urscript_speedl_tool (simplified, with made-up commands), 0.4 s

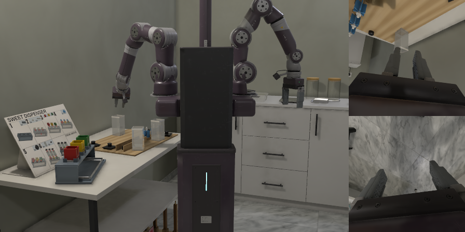R 554 294 1832, 0 100 0, -37 0 93, 94. L -314 348 2202, -20 75 63, -98 -10 -19, 30. Base. Camera 592, 0 19 98, 100 1 0

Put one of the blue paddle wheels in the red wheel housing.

right: speedl(in_tool([0.000, 0.000, 0.000, 0.00, 0.00, 0.00]), a=5)
right: rq_move(0)
left: speedl(in_tool([-0.070, -0.122, 0.084, 0.49, -0.37, 0.39]), a=5)
left: rq_move(174)
set_base([0.000, 0.000, 0.000])
